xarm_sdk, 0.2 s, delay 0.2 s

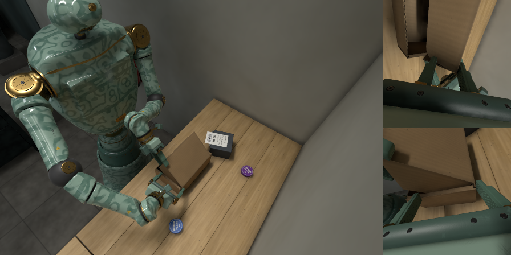R 530 -67 89, -18 82 -54, 98 12 -15, 110. L 466 -42 166, 67 -4 -75, 74 -3 67, 41. Base. Camera 809 -327 977, -36 50 -79, 78 62 4
right.set_servo_cartesian([530.4, -67.1, 88.7, -165.0, -56.0, 84.3])
right.set_gripper_position(850)
left.set_servo_cartesian([466.3, -41.7, 166.5, 138.2, 0.6, 87.5])
left.set_gripper_position(313)
base.move(0.0, 0.0, 0.0)

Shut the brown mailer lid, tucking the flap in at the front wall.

right.set_servo_cartesian([530.3, -67.3, 88.4, -164.8, -56.0, 84.1])
right.set_gripper_position(849)
left.set_servo_cartesian([452.4, -41.3, 121.5, 138.1, 0.6, 87.0])
left.set_gripper_position(309)
